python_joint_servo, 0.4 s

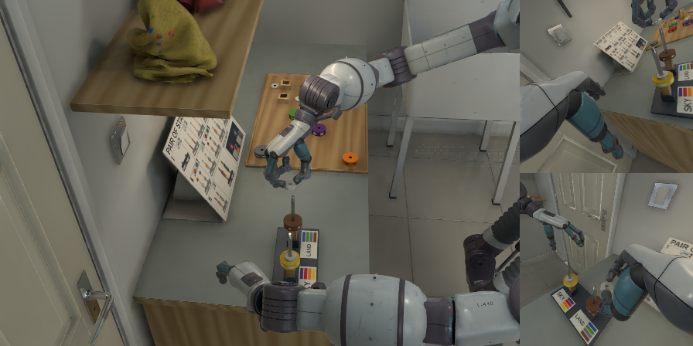R joints 67 21 -56 100 48 -63 43, 697 166 210, -13 41 -90, 89 45 8, 11, tips 24 35 133, 26 77 136, 9 56 79. L joints 65 64 -55 74 118 -48 -61, 766 487 148, 18 -18 -97, -67 70 -25, 119, tips 22 14 152, 30 -130 154, 6 -130 154. Torso joints 525. Base. Camera 598 1230 1225, 12 -73 -67, -99 -13 -4
right.servo_j([1.167, 0.360, -0.982, 1.745, 0.842, -1.096, 0.747])
right.gripper.move(0.011)
right.move_thumb(0.024, 0.035, 0.133)
right.move_index(0.026, 0.077, 0.136)
right.move_middle(0.009, 0.056, 0.079)
left.servo_j([1.137, 1.125, -0.958, 1.299, 2.066, -0.840, -1.057])
left.gripper.move(0.119)
left.move_thumb(0.022, 0.014, 0.152)
left.move_index(0.030, -0.130, 0.154)
left.move_middle(0.006, -0.130, 0.154)
torso.move(0.525)
base.move(0.000, 0.000, 0.000)

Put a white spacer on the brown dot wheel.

right.servo_j([1.169, 0.346, -0.981, 1.732, 0.842, -1.089, 0.744])
right.gripper.move(0.000)
right.move_thumb(0.024, 0.041, 0.131)
right.move_index(0.027, 0.070, 0.133)
right.move_middle(0.009, 0.055, 0.079)
left.servo_j([1.136, 1.125, -0.957, 1.297, 2.069, -0.841, -1.060])
